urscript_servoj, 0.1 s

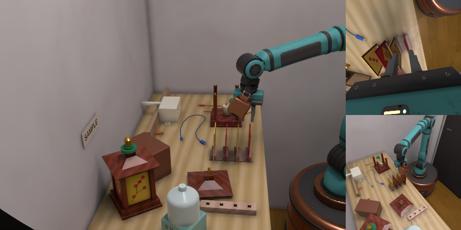R joints -11 -7 105 0 81 -58, 580 96 972, 0 -1 -100, -93 37 0, 27. Camera 984 1448 1723, -7 -88 -46, -99 10 -5
servoj([-0.1854, -0.1143, 1.8370, -0.0083, 1.4179, -1.0063])
rq_move(192)

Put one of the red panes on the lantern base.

servoj([-0.2286, -0.1011, 1.8957, -0.0012, 1.3511, -1.0776])
